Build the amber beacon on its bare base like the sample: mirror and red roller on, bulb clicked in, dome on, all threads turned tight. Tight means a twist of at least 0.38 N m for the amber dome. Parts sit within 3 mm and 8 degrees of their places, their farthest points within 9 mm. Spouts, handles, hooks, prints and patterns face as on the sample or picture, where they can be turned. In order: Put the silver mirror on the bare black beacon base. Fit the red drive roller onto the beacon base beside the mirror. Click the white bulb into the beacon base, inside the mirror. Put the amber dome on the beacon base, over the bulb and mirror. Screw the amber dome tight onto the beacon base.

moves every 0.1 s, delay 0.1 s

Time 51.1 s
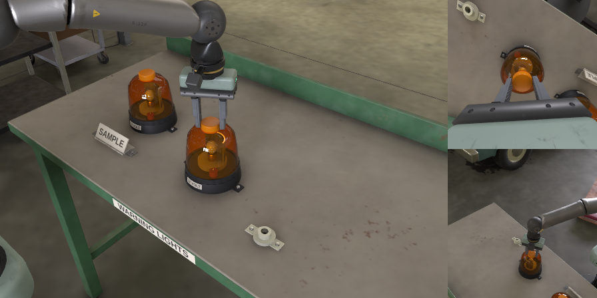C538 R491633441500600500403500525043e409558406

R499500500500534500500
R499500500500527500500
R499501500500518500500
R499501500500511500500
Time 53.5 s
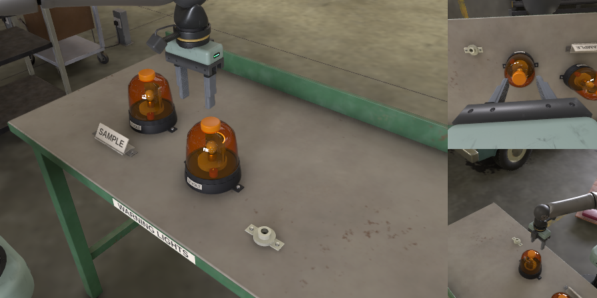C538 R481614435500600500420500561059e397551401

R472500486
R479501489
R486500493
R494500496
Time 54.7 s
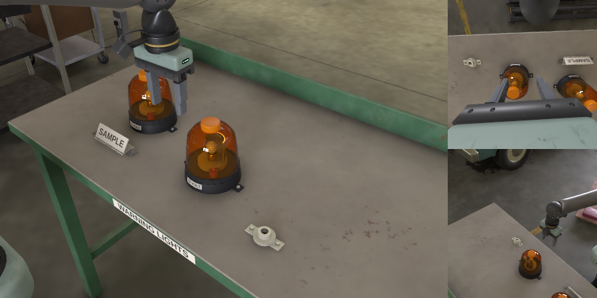C538 R471614430500600500420500561059e388547395

hold
hold
hold
hold
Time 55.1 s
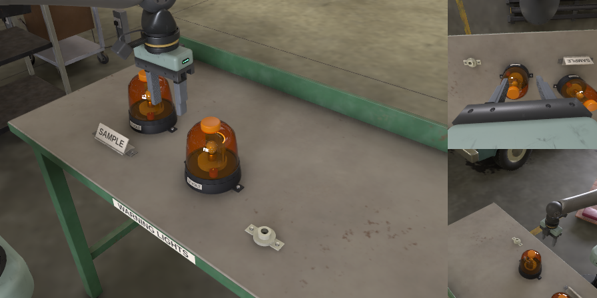C538 R471614430500600500420500561059e388547395

done
